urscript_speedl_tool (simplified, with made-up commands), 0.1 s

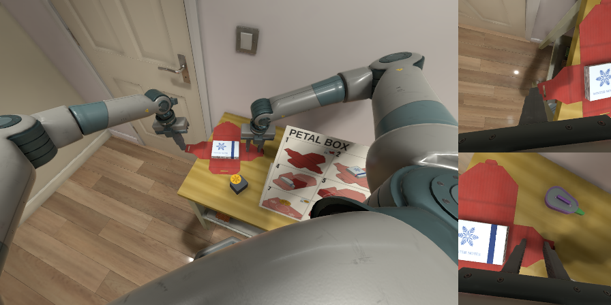R 112 646 462, 1 99 14, 100 0 -4, 41. L -212 642 471, 12 99 0, 99 -12 -4, 0. Base. Head -22 55. Camera 660, 0 83 57, 100 0 0

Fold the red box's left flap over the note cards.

right: speedl(in_tool([0.000, 0.000, 0.000, 0.00, 0.00, 0.00]), a=5)
right: rq_move(174)
left: speedl(in_tool([0.001, 0.048, -0.088, 0.10, -0.01, 0.00]), a=5)
left: rq_move(255)
set_base([0.000, 0.000, 0.00])
set_head([0.00, 0.00])
